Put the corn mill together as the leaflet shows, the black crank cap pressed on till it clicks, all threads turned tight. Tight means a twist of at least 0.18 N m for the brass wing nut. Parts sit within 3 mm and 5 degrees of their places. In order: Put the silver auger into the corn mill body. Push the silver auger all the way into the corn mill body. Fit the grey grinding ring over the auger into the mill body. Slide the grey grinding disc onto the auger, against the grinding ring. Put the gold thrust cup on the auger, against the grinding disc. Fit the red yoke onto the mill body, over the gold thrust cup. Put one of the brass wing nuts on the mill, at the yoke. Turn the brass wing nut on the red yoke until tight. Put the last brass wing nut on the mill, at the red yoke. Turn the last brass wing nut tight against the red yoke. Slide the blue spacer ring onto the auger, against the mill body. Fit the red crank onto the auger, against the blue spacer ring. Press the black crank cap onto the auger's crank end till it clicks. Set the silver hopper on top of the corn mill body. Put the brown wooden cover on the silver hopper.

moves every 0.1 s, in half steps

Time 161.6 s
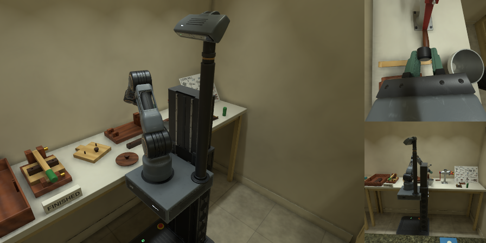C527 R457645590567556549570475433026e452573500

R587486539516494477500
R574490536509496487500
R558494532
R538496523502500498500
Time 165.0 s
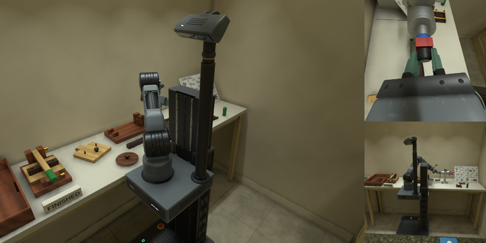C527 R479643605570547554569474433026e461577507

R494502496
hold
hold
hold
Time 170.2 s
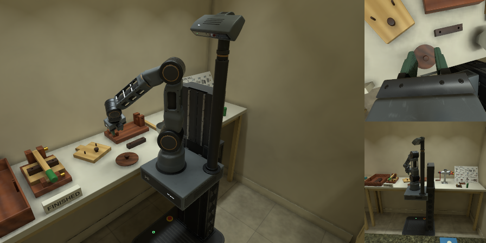C527 R416643504484586549572476565039e494553470

B441500502
B437500502
B434500502
B432500502
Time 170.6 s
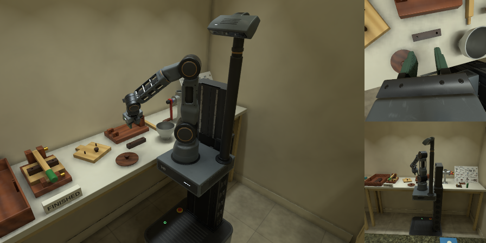C527 R435643524484586549571476566039e513553490

B431500502
B430500502
B431500501
B433500501
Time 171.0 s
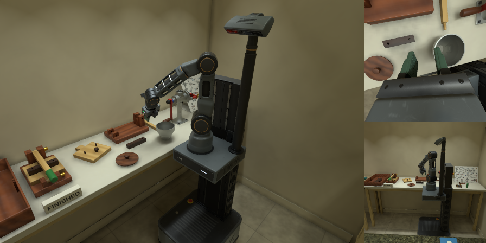C527 R457643546483586549571476566039e535553512

B436500502
B439500502
B443500502
B448500501
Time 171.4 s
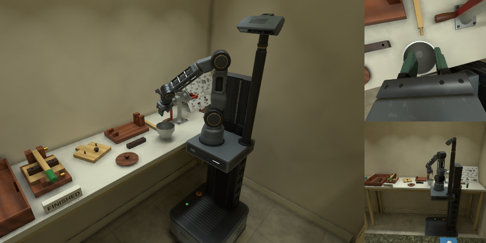C527 R476643566483586549571476567039e553553532

B453500501
B459500501
B466500501
B473500501
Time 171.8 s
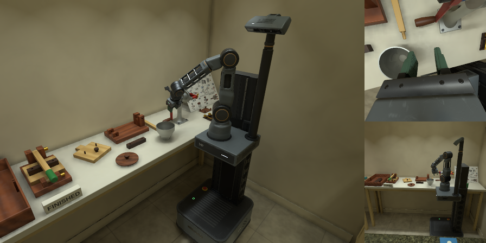C527 R488643579483586548571476567039e566553546

B481500500
B489500500
hold
hold
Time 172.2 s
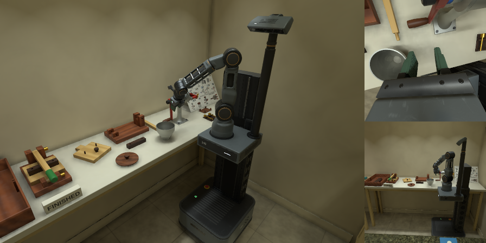C527 R492643583483586548571476567039e570553550

hold
hold
hold
hold
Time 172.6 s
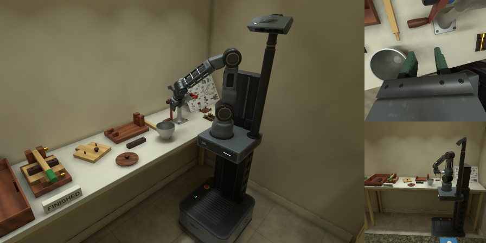C527 R492643583483586549571476567039e570553550

R489506481498496500494
R477512460496492500500
R463516439494486500500
R454518420492482501500
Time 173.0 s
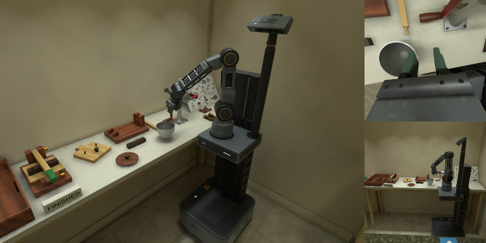C527 R485645573479587544565478573033e566553550

R449516410488478501500
R447514406488476501500
R449518408486472501500
R452522414486470501500
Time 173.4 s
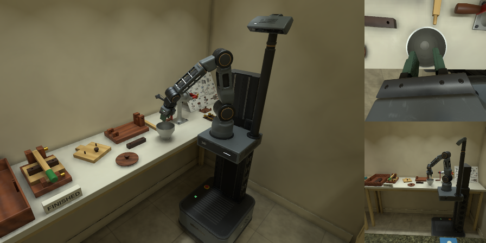C527 R474649552471591531550486586033e556554549

R465526435486472501500
R479530460488476501500
R491526481492484501500
R497518492494490502500
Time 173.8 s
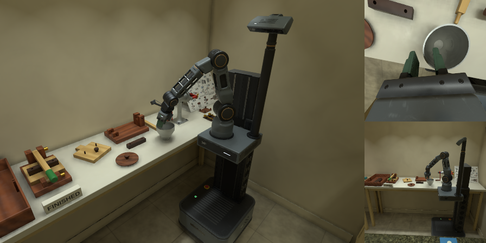C527 R470655545467592520536493593033e550555547

hold
R500504500
hold
hold
hold
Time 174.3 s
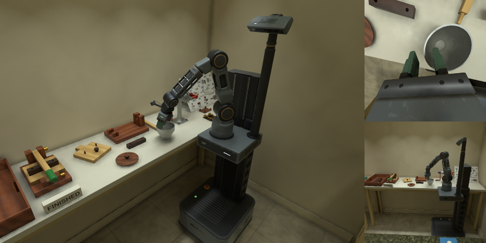C527 R470656544466592519535494594033e550555547

R500512500
R500528500
R500536502
R500538500
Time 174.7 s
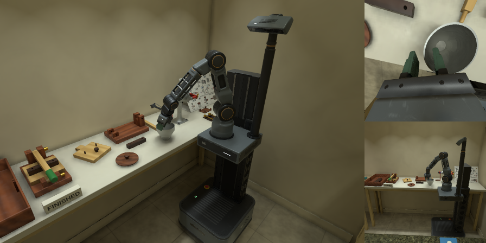C527 R470661545466592519535494593033e546556546

R500534500
R502528500
R502522500
R500514500
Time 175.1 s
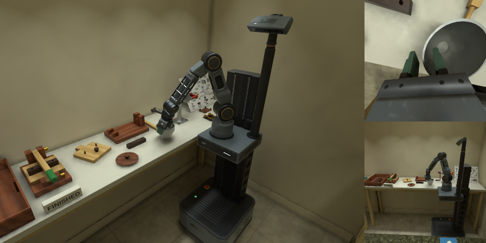C527 R470667545466592519535494593033e541558545

R500508500
R500502500
hold
hold
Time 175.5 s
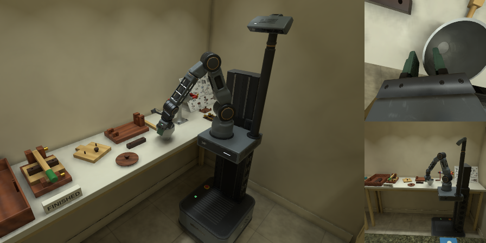C527 R470668545466592519535494593033e540558545

R500500500500498500466
hold
hold
hold
